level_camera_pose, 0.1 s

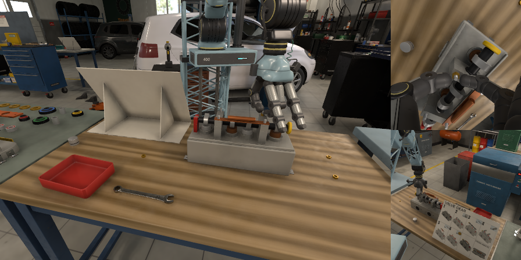R 215 235 558, 0 100 -1, 30 0 -95, 13, tips 0 -20 158, 30 123 159, 0 16 160, -30 122 159. Base. Camera 394, 0 47 88, 100 0 0
R554559389500600499530500405013t500500500i500500500m500500500r500500500 B500500500

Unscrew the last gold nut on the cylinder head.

R554559389500600499530499405013i500502498m500501501r500504496
